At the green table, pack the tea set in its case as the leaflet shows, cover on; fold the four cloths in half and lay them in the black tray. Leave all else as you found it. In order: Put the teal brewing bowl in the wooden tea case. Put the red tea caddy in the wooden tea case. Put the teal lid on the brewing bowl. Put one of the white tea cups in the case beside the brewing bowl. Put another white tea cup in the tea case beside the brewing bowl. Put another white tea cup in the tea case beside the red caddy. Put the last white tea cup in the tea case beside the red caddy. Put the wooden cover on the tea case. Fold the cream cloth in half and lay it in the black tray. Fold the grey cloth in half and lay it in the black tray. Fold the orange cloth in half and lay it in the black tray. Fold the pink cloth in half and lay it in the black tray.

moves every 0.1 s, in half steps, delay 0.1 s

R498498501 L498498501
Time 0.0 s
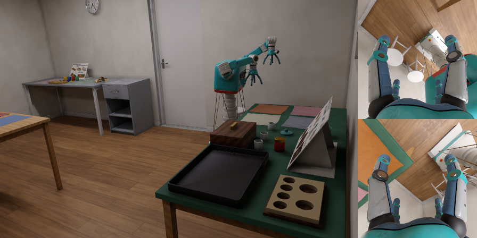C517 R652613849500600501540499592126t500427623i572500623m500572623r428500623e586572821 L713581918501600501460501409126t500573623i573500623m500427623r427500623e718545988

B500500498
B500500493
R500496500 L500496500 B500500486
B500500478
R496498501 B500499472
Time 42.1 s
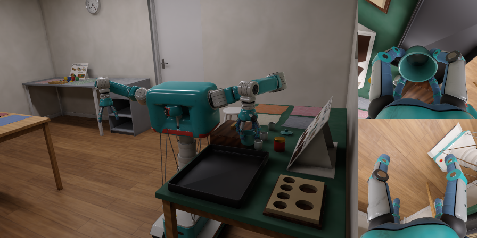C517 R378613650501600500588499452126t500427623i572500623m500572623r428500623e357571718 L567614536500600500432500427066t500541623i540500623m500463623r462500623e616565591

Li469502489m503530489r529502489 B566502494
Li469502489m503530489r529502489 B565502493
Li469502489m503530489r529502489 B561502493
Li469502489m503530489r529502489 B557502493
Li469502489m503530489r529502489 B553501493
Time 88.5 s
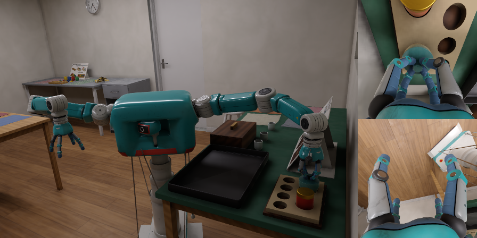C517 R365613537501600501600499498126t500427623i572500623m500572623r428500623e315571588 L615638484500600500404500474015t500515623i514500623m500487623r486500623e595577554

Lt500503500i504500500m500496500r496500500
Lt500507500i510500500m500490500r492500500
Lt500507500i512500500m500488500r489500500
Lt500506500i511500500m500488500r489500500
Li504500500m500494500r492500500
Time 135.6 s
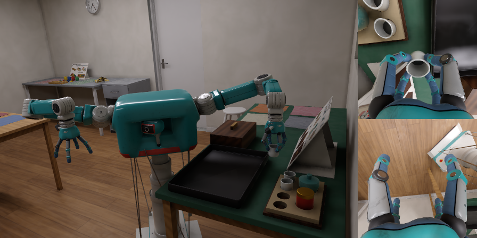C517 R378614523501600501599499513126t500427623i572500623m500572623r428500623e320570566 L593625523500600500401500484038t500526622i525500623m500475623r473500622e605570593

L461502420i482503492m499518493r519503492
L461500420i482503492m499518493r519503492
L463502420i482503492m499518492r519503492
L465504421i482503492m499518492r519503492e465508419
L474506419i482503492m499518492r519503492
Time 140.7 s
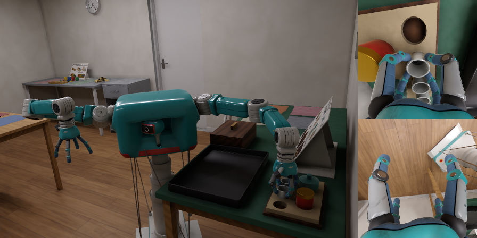C517 R377614523501600501599499513126t500427623i572500623m500572623r428500623e320571566 L588646475500600500401500486043t500529623i528500623m500473623r470500623e584587548

Lr498500500
L499498502r498500500
hold
hold
hold
L499476502t500505500i504500500m500495500r496500500
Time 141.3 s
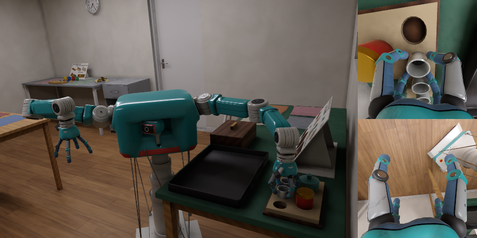C517 R377614523501600501599499513126t500427623i572500623m500572623r428500623e320571566 L588646475500600500401500486053t500533623i533500623m500467623r467500623e584587548

L499452504
L496432514500504500500
L492424529500510500500i502500500
L490436555500514500500
L488456579500514500500
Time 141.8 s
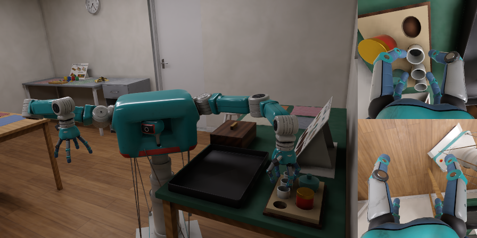C517 R377614523501600501599499513126t500427623i572500623m500572623r428500623e320571566 L587633478500600500401500490062t500538623i537500623m500462623r463500623e587580551

L493470591500514500500
L497478590502516501500
L507482593502516501500
L516486591500514500500
L520488590500512500500
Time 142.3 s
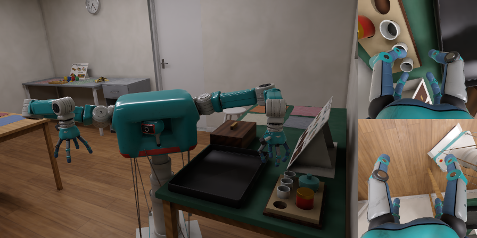C517 R377614523501600501599499513126t500427623i572500623m500572623r428500623e320571566 L587625501500600500400500504063t500538623i537500623m500462623r463500623e600574574

L523488588502512501500
L524490589502512501500
L526492589500512500500
L526492589500512500500
L529492588502510501500
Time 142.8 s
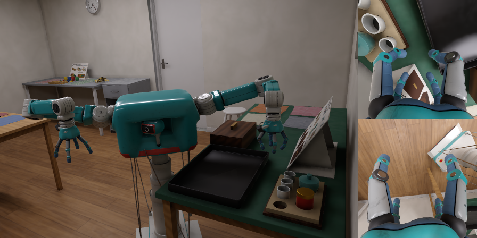C517 R378614523501600501599499513126t500427623i572500623m500572623r428500623e320571566 L594623529501600499401501517063t500538623i537500623m500462623r463500623e606567604

L529494586501510502500
L531496587500512500500
L534496585500512500500e478482585
L532496583500510500500
L526496567500508500500
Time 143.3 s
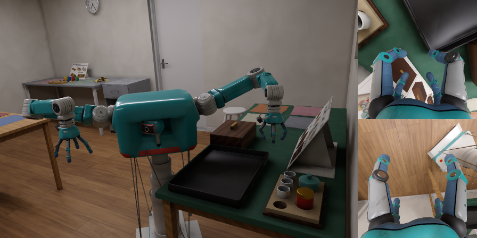C517 R377614523501600501599499513126t500427623i572500623m500572623r428500623e320570566 L603621552500600500404500527063t500538623i537500623m500462623r463500623e600561628

L520498549
L510498525500502500500
hold
hold
hold
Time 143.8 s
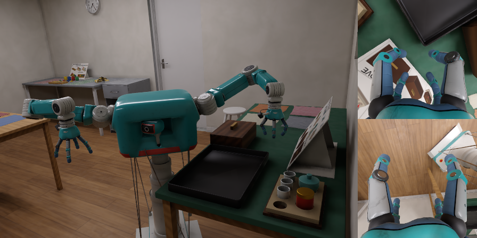C517 R377614523501600501599499513126t500427623i572500623m500572623r428500623e320570566 L606621561500600500405500531063t500538623i537500623m500462623r463500623e597560634

hold
L502498501
hold
hold
L500498500
hold
